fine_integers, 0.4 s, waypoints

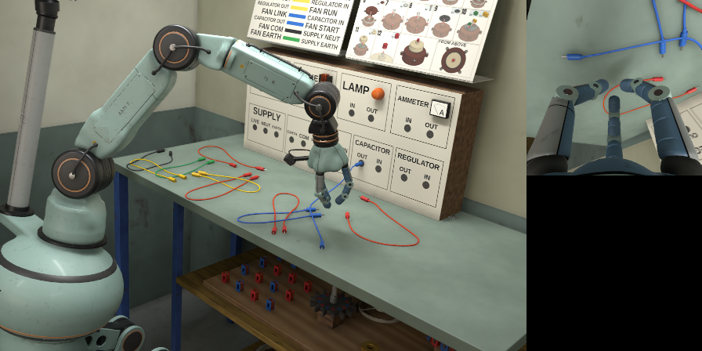R 392 -424 97, 20 -6 -98, 96 21 19, 20, tips 0 -18 147, 16 9 147, -15 9 146. Base. Camera -693 -1259 630, 67 66 -34, 72 -69 7
39223,-42402,9749,18610,22771,1170,1975,0,-1791,14658,1576,922,14691,-1511,875,14639,0,0,0

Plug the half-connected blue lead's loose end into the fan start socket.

36416,-45967,5657,14045,28480,-2675,1979,0,-1803,14661,1602,945,14704,-1523,863,14698,5,2,1
